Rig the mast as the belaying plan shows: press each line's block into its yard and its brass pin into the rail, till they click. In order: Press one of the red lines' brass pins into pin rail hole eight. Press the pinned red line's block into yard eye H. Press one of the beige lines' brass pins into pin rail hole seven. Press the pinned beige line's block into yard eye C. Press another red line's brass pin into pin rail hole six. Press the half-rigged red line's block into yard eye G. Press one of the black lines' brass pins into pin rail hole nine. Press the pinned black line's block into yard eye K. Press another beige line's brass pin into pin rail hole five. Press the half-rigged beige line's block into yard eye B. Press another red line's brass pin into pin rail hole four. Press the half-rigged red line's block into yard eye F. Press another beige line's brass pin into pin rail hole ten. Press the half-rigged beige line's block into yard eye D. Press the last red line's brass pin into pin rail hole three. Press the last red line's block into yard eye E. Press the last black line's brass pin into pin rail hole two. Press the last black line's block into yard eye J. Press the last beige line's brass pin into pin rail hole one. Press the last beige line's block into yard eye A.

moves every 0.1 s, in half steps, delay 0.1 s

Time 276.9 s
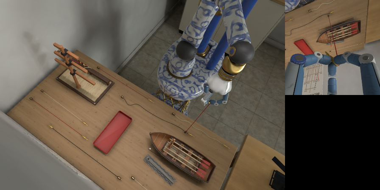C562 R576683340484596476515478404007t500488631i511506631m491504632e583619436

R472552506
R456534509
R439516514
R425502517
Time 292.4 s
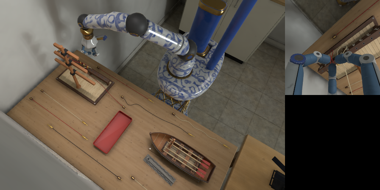C562 R438746457499600500476500403012t500486632i512507633m488507633e504651419

R507496512
hold
R502500500
hold
R500500500
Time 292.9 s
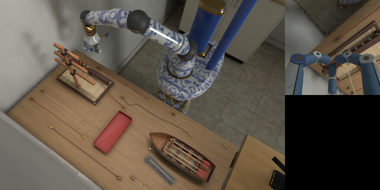C562 R440745459500600501476500403012t500486632i512507633m488507633e504651420

Rt500492506i507504506m493504506
Rt500474514i525514515m475515515
Rt500451516i544525516m456526516
Rt500445508i545526508m455526508
Rt500462500i535520498m465520498
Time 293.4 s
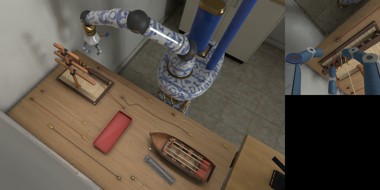C562 R440745459500600501476501403067t500459647i536521648m464521648e504651420

Rt500480496i519511496
hold
hold
hold
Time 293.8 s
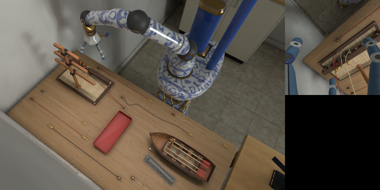C562 R440745459500600501476501403142t500419647i571541647m430540647e504651420

hold
R506498496500504500500t500505500i497498500m503499500e501500490
R511498491498510498500t500511500i493496500m507496500
R519496483496518496500t500512500i490494500m510494500
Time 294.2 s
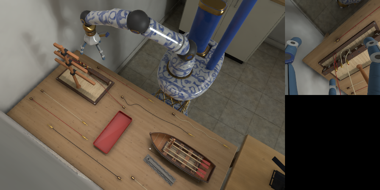C562 R440745459500600501475501403142t500420647i570541647m430540647e504651419

R527494480496526494500t500510500i491494500m510494500
R536492472493532492500t500507500i491495500m510494500
R542492467493536492500i491495500m510495500
R544492467493538490500t500504500i491495500m510494500
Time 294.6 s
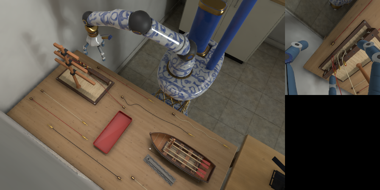C562 R447744453504600496455498411114t500435647i557533647m444532647e508647415

R542490467493538488500t500505500i491495500m510494500
R542492467495538488500t500507500i491495500m510494500
R542492467495538488500t500508500i491495500m510494500e516488475
R542492467495538486500t500509500i490494500m510494500
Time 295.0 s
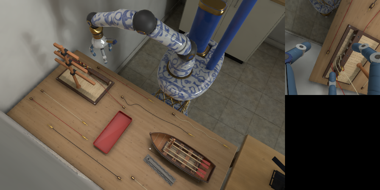C562 R456742446509599491431499427092t500442647i546527647m457525647e512644411

R542492465495538486500t500508500i490494500m510494500
R540496465495538486500t500508500i490494500m511494500
R536500462497538486500t500509500i489494500m511494500
R527508460497536484500t500512500i489494500m511494500
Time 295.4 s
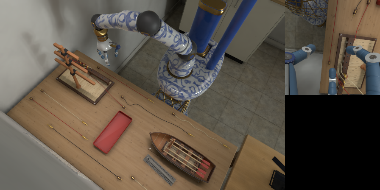C562 R465741439514598484414504449066t500452647i534520647m469518647e516641407

R521514457497536484500t500512500i489493500m511494500
R517520455499538484500t500513500i489494500m505497500
R513524453499538484500t500513499i494497499m505497499e492520472
R511526451499536484500t500513499i496498499e490524473
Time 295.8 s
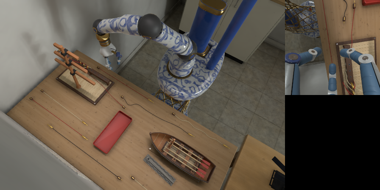C562 R470745429519596479404514475038t500468647i521512647m479512647e515644402

R511526451499536482500t500504498i493496497m508495497
R513526451501536482500t500513494i479488489m520488489
R513526453501536482500t500503501i500500501m499500501
R511526451501536482500t500506498i494496497m506497497
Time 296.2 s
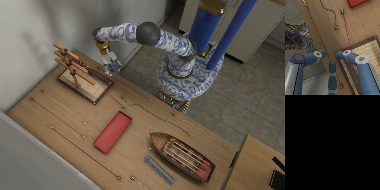C562 R472749420524593474403525498017t500478644i512507643m489506643e514647398

R511526453501536482500t500494503i510506505m490506505
R511526451501536480500t500497502
R511524451503536480500
R511524453505534480500e494528472
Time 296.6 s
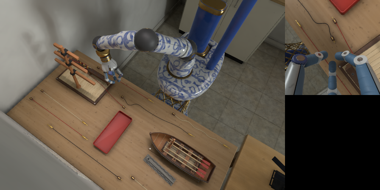C562 R475756408530590467412539526023t500478646i516510646m484509646e512653392

R511526453503534480500
R511526451503534478500i501500500
R511526453505534478500
R511524457505530482500
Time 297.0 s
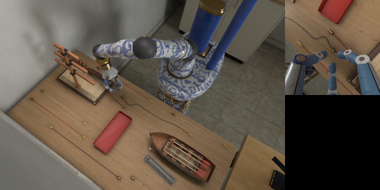C562 R477760399534586463426549546026t500478647i518511647m482510646e511657389

R510520463503524484500
R506512474503518488500
R503508484501512492500
R501504492
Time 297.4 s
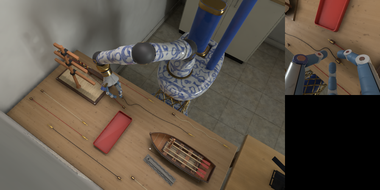C562 R479765391537583459443556561026t500478647i518510646m482510646e511662385

hold
R500500500500500500500
hold
hold
R506510494500496500500
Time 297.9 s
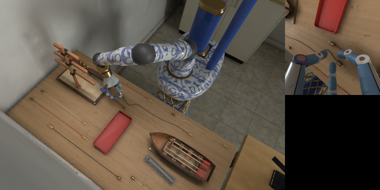C562 R479765390538583458445556561026t500478647i518510646m482510646e510662385

R511522485500492500500
R518538471500486500500
R524548464500484500500e502532470
R526550464500486500500
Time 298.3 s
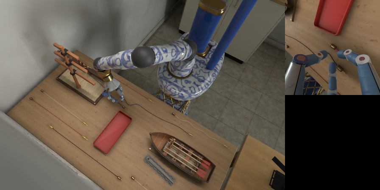C562 R483772385542583462440557556026t500478647i518510646m482510646e511666381

R524542470500490500500
R517532481
R511524489
R506516496
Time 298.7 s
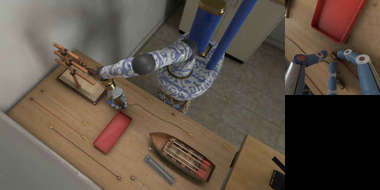C562 R486780381543582464437557553026t500478647i518510646m482510646e511670378

R502510500
Rm499502501
Ri500503502m498503502
Ri501504502m498504502
Ri501505502m498505502
Rt500503500i498503501m501503502
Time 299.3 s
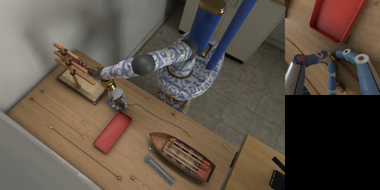C562 R486780381543583464437556553024t500479647i517507646m483508645e511671378

R502508498t500505500i496501501m503501501
R502510498t500505500m503500501
Rt500505500i496501501m503501501
R502508500t500505500i497501501m503501501
Rt500505500i501504501m499504501
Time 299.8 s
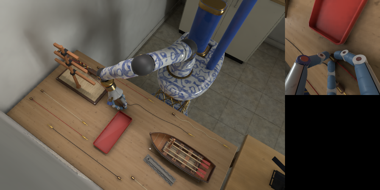C562 R486781381543583464437556553013t500485647i513504645m487504645e510671378

Rt500501500i500504501m500504501
Rt500505497i492500498m507500498
Ri493500498
hold
R502504500i492500497m507500497
R502502500t500504498i491499496m509499496
R502498500t500505498i489499496m510499496
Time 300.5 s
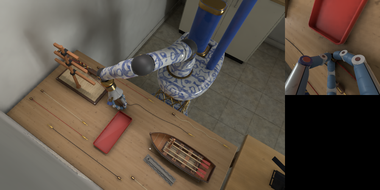C562 R487781381543582463437557553008t500489645i512503645m488504645e510671378

R502488500i488498495m511498496
R500480500t500504498i487497494m512497494
R500468500t500503498i486496492m514496492
R500462500i485495492m516495492
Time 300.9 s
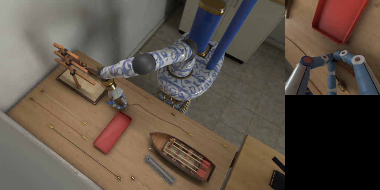C562 R487777380543583464437556554006t500493643i512504645m488504645e512668378

R500466500t500503499i483495491m516495491
R500476500t500503499i482495490m517495491
R500486500t500504498i481495489m519495489
Ri480495488m520495488e504502496
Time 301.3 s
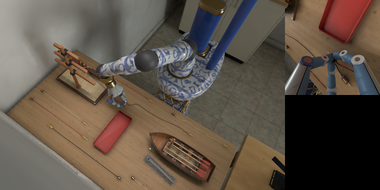C562 R487772380543583464437556554005t500493643i512503645m488503645e514664379

hold
Ri479495488
R500498502
R498490506500502502500t500503499i479496488m521496488
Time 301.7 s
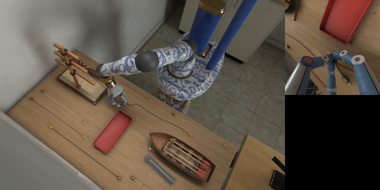C562 R487772381543583464437556554004t500494643i511503645m488503645e514665378

R499476510502506502500
R497456518502512504500
R494438526505518508500t500502499i479497489m520497489
R492420535505524508500
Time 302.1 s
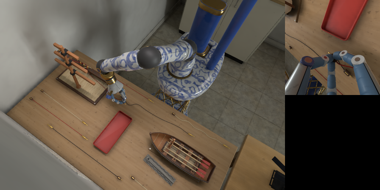C562 R486763384537585462440553560004t500494643i511504645m488504645e518657381

R493406541505528510500e548430525
R493402543505528510500i479497488e554432526
R493400543505530510500t500501500m521497489e556432532
R493402543503530508500i478497488e557436536
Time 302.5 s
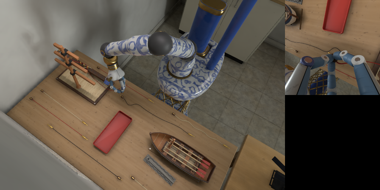C562 R484746392524588458449548571004t500494643i511504645m488504645e526645385

R491400543501530508500e559440540
R491400543501530508500t500500499m521497488e561446542
R491400543501530508500t500499500e563450544
R491404543499530508500i478497487e561456542
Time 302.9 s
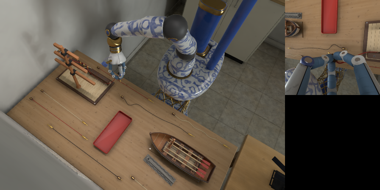C562 R481722402506589455465544583005t500493643i511504645m488504645e542630396

R485412541499530508500m522497488
R473430544499530508500
R457450547497530508500
R439472550495530508500m522497487
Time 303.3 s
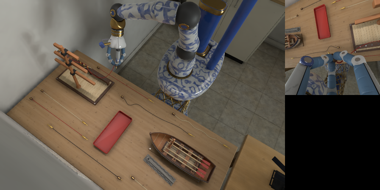C562 R475707411490588454481544588005t500493643i511504645m488504645e549624403

R427494551495530508500
R417508554493530509500e432526501
R413514554493530511500e424532503
R410518556491530511500e422536509
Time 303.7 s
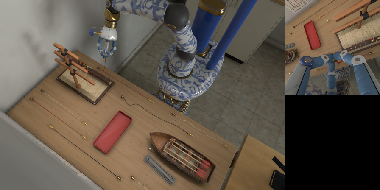C562 R458707422475585453498548588005t500493643i511504645m488504645e535629404

R412518556491530511500e427536515
R412518556491530511500e431538521
R411518554489528511500e435538524
R411518552489528511500e438540528
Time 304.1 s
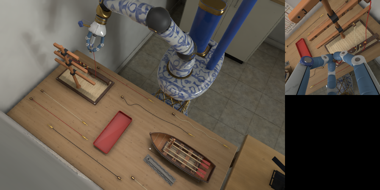C562 R439710434460579454513555583005t500493643i511504645m488504645e520638408

R415518548489528511500e446540528
R424518531491522509500e455536521
R435516514493516509500e467530512
R447516493494512506500e478524501
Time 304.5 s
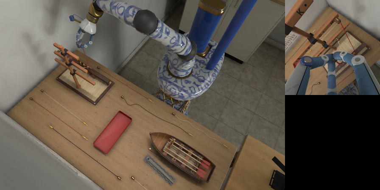C562 R423714441449574455522561576005t500493643i511504645m488504645e510645413

R460516477496508504500e487518491
R470514468e493514484
R478510469
R486508477
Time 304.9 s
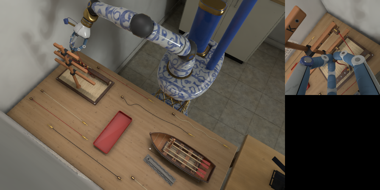C562 R416717436446572456524563574005t500493643i511504645m488504645e508649411

R491506485
hold
hold
hold
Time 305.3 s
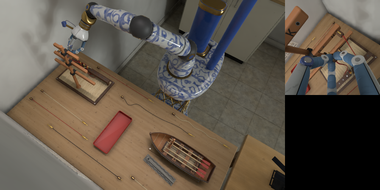C562 R415717434446572456524563574005t500493643i511504645m488504645e507649410

hold
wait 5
R500500498
R495500492504502506500
R493498484509504511500
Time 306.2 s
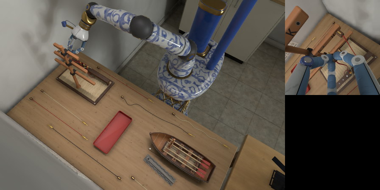C562 R415717434446572456523563574005t500493643i511504645m488504645e508649409

R493498480511504513500
R493498482511504513500
R493498486
R495500490
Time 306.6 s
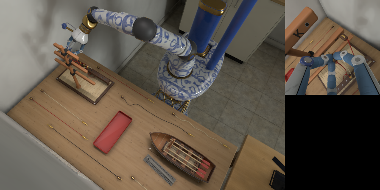C562 R413717430438569463520559578005t500493643i511504645m488504645e511647404

R496500494
R496500496498500498500
R496500496491500489500
R494500498485500479500
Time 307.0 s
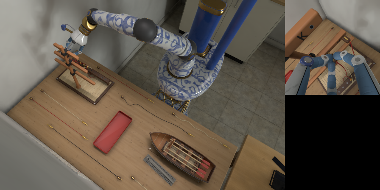C562 R412717429439570462521560577005t500493643i511504645m488504645e510648405

R494500500482498473500
R494502500482498475500
R498504498494500496500
R502504494505500520500e513490481
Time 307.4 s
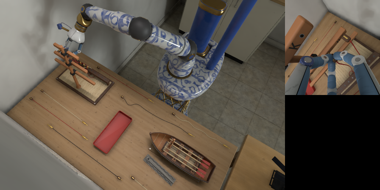C562 R411718429451574454531564570005t500493643i511504645m488504645e506651410

R503502492516500529500
R501500492520500523500
R498498494508500503500
R494498496493500484500
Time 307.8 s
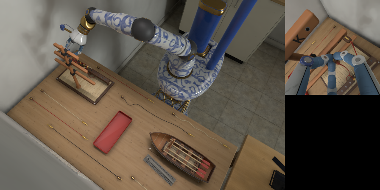C562 R412718428440570461521561577005t500493643i511505645m489505645e510648405

R492502501478498477500t500507495i483492490m516492490
R492504501473498482500
R496502496488498501500t500506497
R497502492505498516500t500504498m517493490
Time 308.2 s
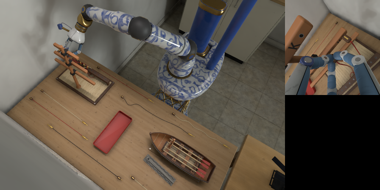C562 R411718429449571451529568568004t500495641i512504645m488504644e505651411

R499502490509500515500i482494490
R497504492505500508500t500503499
Rm518494490
Ri481494489
